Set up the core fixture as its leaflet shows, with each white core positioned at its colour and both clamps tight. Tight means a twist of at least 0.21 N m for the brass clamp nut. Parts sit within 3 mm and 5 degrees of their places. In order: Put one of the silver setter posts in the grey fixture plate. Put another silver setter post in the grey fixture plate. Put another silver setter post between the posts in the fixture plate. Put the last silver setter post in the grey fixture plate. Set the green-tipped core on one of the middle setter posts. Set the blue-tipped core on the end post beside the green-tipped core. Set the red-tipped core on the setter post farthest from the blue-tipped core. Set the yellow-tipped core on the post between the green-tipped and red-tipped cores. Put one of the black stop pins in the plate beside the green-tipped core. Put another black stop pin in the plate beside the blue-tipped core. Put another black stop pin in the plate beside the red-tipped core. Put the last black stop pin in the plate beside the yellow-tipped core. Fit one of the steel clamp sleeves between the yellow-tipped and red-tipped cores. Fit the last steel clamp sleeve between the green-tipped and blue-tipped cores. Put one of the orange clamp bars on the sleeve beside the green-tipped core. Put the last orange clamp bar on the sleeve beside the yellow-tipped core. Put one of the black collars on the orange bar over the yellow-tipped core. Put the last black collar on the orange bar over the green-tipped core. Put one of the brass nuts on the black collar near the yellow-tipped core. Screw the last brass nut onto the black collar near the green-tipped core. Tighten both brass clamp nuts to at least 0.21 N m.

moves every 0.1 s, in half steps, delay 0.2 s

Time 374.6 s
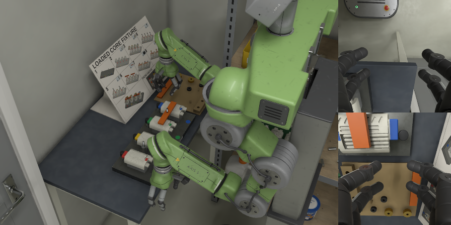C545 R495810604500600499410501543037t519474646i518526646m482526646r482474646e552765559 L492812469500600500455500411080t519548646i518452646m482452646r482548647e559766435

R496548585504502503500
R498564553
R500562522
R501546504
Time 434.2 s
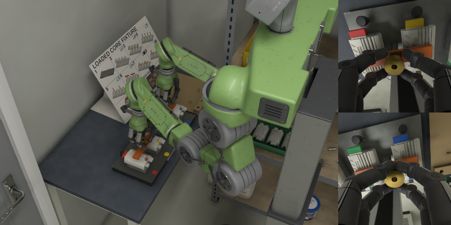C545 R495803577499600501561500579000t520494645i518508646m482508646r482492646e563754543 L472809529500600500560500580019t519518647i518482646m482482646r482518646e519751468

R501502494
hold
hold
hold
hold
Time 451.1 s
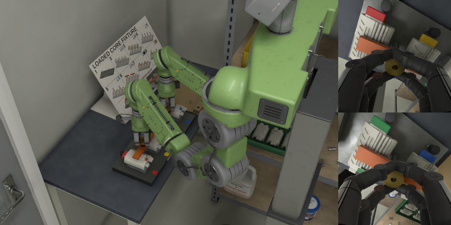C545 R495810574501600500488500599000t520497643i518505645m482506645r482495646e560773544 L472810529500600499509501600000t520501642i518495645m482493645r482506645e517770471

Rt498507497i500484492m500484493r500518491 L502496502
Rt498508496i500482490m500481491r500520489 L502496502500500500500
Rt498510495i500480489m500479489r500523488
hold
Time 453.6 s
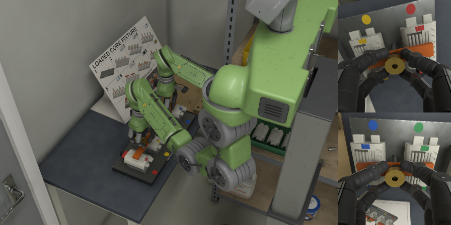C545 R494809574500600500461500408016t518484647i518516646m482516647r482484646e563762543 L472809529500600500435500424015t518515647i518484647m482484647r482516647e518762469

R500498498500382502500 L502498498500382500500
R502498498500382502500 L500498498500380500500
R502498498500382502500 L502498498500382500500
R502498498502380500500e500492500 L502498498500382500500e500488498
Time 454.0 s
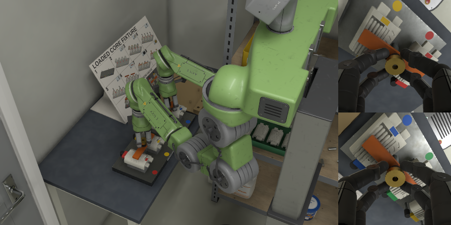C545 R494809574500600499554499416016t518484647i518516646m482516647r482484646e563759542 L472809529500600500527500404015t518515647i518484647m482484647r482516647e518758469

R502500498502380500500 L502498498500382500500
R500498498500382502500 L500498498500380500500
R500498498500382502500 L500498498500380502500
R502498498500382500500 L502500498500382502500
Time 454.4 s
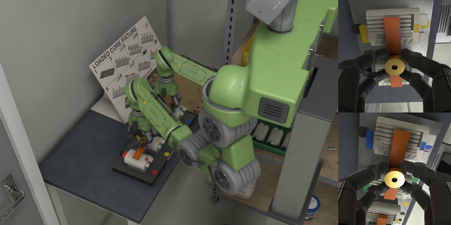C545 R495810574501600500597500477016t518484647i518516646m482516647r482484646e564757542 L472809529501600500586499449015t518515647i518484647m482484647r482516647e519754469

R502498498500382500500 L502500498500382500500
R502498500500382502500e500498500 L502498498500382500500
R502498498500382502500 L500498498500382500500
R502500498500386500500 L500498498500386502500e500492500
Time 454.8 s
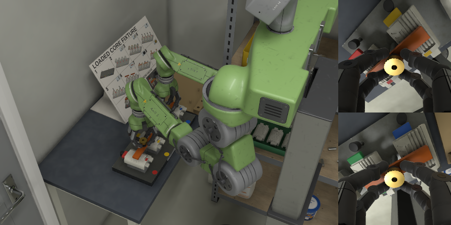C545 R494809574500600500574500567016t518484647i518516646m482516647r482484646e564753542 L472809529501600500590500543015t518515647i518484647m482484647r482516647e519750468

R500498498500410500500e498494502 L502498498500410502500e500506500
R500498498500438500500 L502498498500440500500
R502498498500468500500 L502500498500470500500
L500498500502490500500
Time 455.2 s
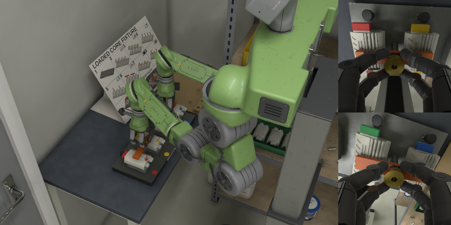C545 R494810574500600500511500599016t518484647i518516646m482516647r482484646e564752542 L472810529500600500539500592015t518515647i518484647m482484647r482516647e519748468

L502500498
L502498498500500500500
hold
hold
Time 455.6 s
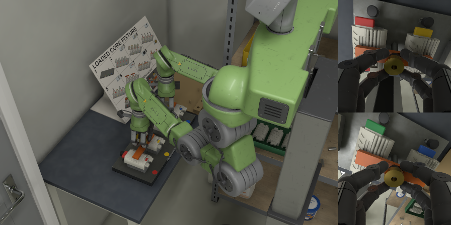C545 R495809574500600500502500600016t518484647i518516646m482516647r482484646e564752542 L472809529500600500531500595015t518515647i518484647m482484647r482516647e519748468

Rt500503500i500498500m500497500r500502500 L500500498500502500500t500496500i500503500m500503500r500497500
R500500498500502500500t500505500i500496500m500495500r500505500 L500500498500506500500t500494500i500505500m500505500r500495500
R500500498500504500500t500505500i500496500 L502498498500510500500t500494500i500505500m500505500r500495500
R502498498500506500500t500505500i500495500m500495500r500505500 L502498498500514500500t500494500i500505500m500505500r500495500
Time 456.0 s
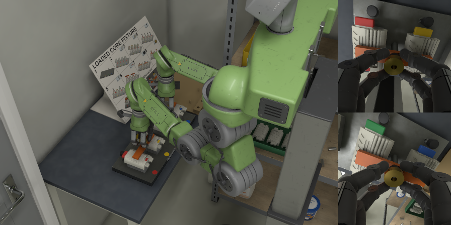C545 R495809574500600500502500600014t518486647i518515646m482515647r482485646e564752542 L472809529500600500532500595012t518513647i518485647m482485647r482514647e519748468

R502498498500508500500t500500499i500495500m500499500r500499500 L502498498500526500500t500494500i500502500m500506500r500494500
R502498498500514500500i500495500r500499500 L500498498500540500500t500494499i500500499m500506499r500499499
R502500498500526500500t500505498i500495498m500493498r500506498 L500500498500560500500i500500499m500507499r500500499
R502500498500540500500t500512496i500487494m500484493r500516494e500502500 L500500498502578500500t500493496i500510496m500510495r500490495e500518500
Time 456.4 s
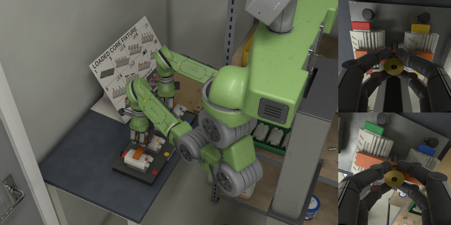C545 R494809574501600500507500600007t519488647i518511647m482512647r482487647e564752542 L472809529500600500546500589004t519508648i518488647m482489648r482510648e519748468

R500500498502560500500t500513495i500486492m500483492r500518492 L500500498502592500500t499487493i500519492m500518491r500481491
R500498498502578500500 L500498498500602500500t499483491i500525488m500524487r500475488
R500498498500592500500t499510496i500487493m500485493r500515493 L502498500500606500500
R502496500500602500500t499511495i500485492m500483491r500516492 L502496500500608500500t498488493
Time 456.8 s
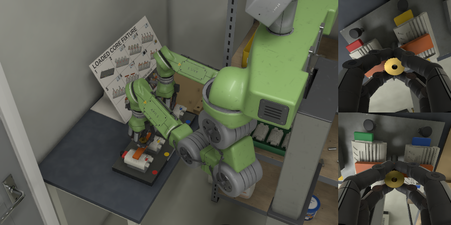C545 R494810574500600500541500591000t519493645i518507645m482508646r482492645e564753542 L472810529500600500587500549000t520503645i518492645m482493646r482507645e519751468

R502496500500606500500t499512494i500482491m500481490r500519491 L502496500502606500500
R500498498502606500500t499513493i500482490m500480489r500520489 L502496500502608500500
R500496498502606500500r500519490 L502496500500608500500
R502496500500608500500 L502496500500608500500
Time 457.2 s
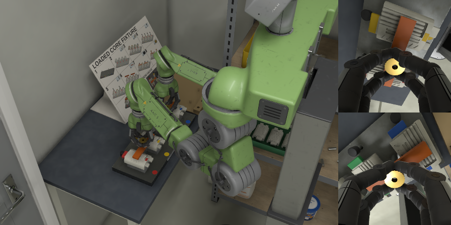C545 R495810574500600499587500548000t519494645i518507645m482507645r482492645e564756542 L472810529500600500598500483000t520500644i518493645m482495646r482506645e519754468

R502496500500608500500 L502496500500606500500
R502496500500608500500 L502496498500608498500
R502496500500606500500 L502498498500608498500
R502496500500606500500 L502498498500606500500
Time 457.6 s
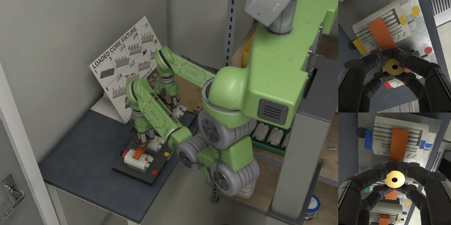C545 R494810574500600500596500473000t519494645i518507645m482507645r482493645e564760542 L472810529500600500558500418000t520500644i518493645m482495646r482507645e519757469

R500496500500608498500 L502496498502606500500
R502496500500608498500 L502496498500608500500
R502496500502606500500 L502498498500608500500
R502496500502608500500 L502498498500608500500
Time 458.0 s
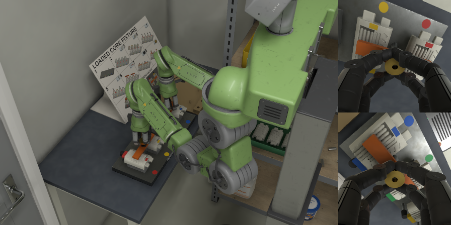C545 R494810574500600499541499409000t519494645i518507645m482507645r482493645e563764543 L472810529500600500474500403000t520500644i518493645m482495646r482506645e518760469

R502496500500606500500 L502496498500606500500
R502496500500608500500 L500496498500608500500
R502496500500608500500 L500498498500608500500
R500496500500606500500 L500496498500606500500
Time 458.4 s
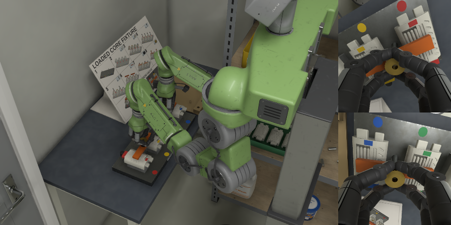C545 R495810574500600500465500406000t519494645i518507645m482507645r482493645e562768543 L472810529500600500414500450000t520500644i518493645m482495646r482506645e518762469

R500496500500606500500e493504503 L502498498500606500500
R502496500500608498500 L500498498500608500500
R502496500500606500500e498496502 L500496500500608500500
R502498500500606500500 L500498500500606500500
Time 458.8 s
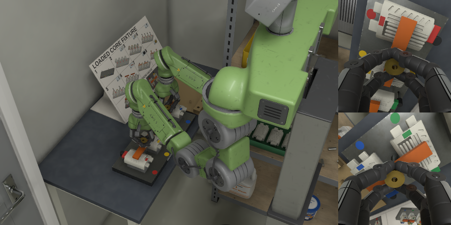C545 R494810574500600500414500449000t520494645i518507645m482507645r482493645e562770543 L472810529500600500401500515000t520500644i518493645m482495646r482506645e518765470

R502496500500606500500e498496502 L502498498500606502500
R502496500500608500500 L502498498500608502500
R502496498500608500500e498498502 L500498500500606500500
R502496498500608500500 L500498500500602500500
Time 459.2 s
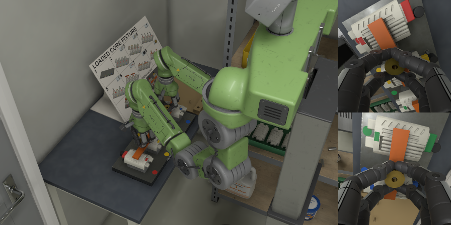C545 R494810574500600500403500524000t520494645i518507645m482507645r482493645e561771543 L472810529500600500441500580000t520500644i518493645m482495646r482506645e517768470

R502498500500606500500 L500496500502584500500
R500496500500602500500 L500496500502558500500
R500496498500582500500 L500498500500530500500
R500496498500560500500
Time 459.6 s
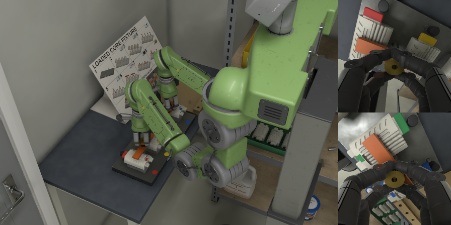C545 R495810574500600500456501590000t520494645i518507645m482506645r482493645e561772544 L472810529501600500513500599000t520500644i518493646m482495646r482506645e517770471

R500496498500532500500t499510495i500485492m500485492r500515492
Rt499508496i500487494m500487494r500513494
Ri500488494m500488494r500512494
hold
